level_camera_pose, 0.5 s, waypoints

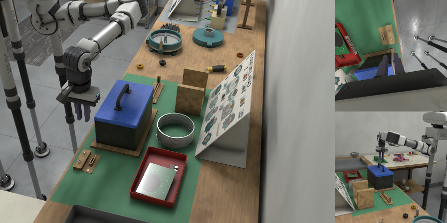R -230 781 886, 0 100 0, -97 0 23, 17. Base. Camera 967, 4 64 77, 100 -7 0
R443695472500600500403500523017 B500500500

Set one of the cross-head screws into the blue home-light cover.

R441724469500600499403500523017
